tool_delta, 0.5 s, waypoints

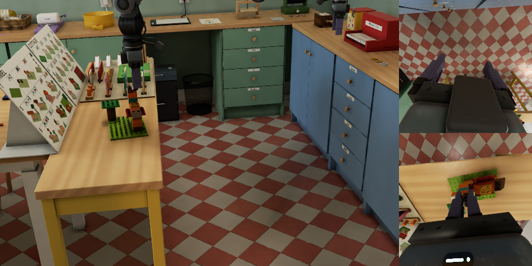R -237 479 1544, 0 100 0, 21 0 -98, 15. L 618 443 2146, 0 100 0, -13 0 -99, 94. Base. Camera 1389, -2 40 92, 100 4 0

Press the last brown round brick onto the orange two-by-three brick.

R495500500500500500493
